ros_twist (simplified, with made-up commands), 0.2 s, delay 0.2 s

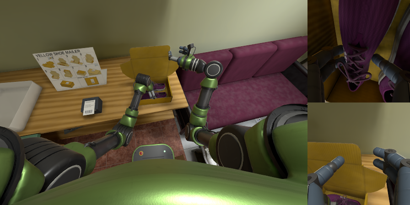R 642 -172 375, 94 28 -20, 29 -96 0, 52, tips 0 -35 145, 12 34 146, -12 34 147. L 564 -40 36, -23 -31 -92, 97 3 -25, 47, tips 0 32 144, 12 -33 146, -12 -30 146. Base. Camera 124 -6 775, 45 -4 -89, -8 -100 0

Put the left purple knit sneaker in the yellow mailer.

right_twist: {linear: {x: 0.093, y: 0.069, z: 0.055}, angular: {x: 0.00, y: 0.00, z: 0.02}}
right_gripper: {position: 0.052}
right_thumb: {thumb_x: 0.000, thumb_y: 0.000, thumb_z: 0.000}
right_index: {index_x: 0.000, index_y: 0.000, index_z: 0.000}
right_middle: {middle_x: 0.000, middle_y: 0.000, middle_z: 0.000}
left_twist: {linear: {x: 0.000, y: -0.001, z: 0.015}, angular: {x: 0.00, y: 0.00, z: 0.00}}
left_gripper: {position: 0.047}
left_thumb: {thumb_x: 0.000, thumb_y: 0.083, thumb_z: 0.020}
left_index: {index_x: 0.000, index_y: -0.080, index_z: 0.020}
left_middle: {middle_x: 0.000, middle_y: -0.062, middle_z: 0.015}
cmd_vel: {linear: {x: 0.000, y: 0.000}, angular: {z: 0.00}}
